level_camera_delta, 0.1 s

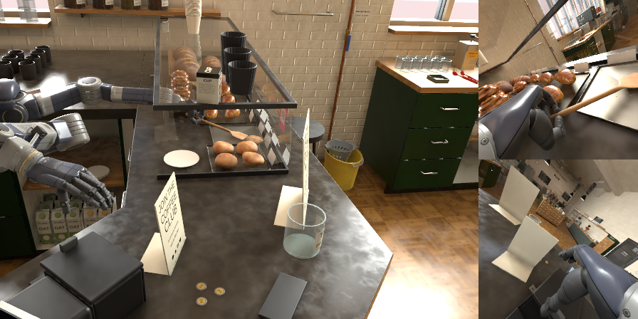R -317 548 745, 37 93 -5, 92 -38 -14, 96, tips 15 -12 123, 21 106 124, 4 106 125, -13 107 122, -28 104 102. L -133 720 1629, 34 92 20, -46 35 -82, 0, tips 18 -36 106, 19 -56 108, 7 -45 63, -10 -43 56, -22 -42 51. Camera 750, 3 49 87, 100 -5 0

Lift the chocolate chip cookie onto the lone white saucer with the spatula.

R500500500 L502499498503502500500t502484491i504516489m500500500r500500501l500500500
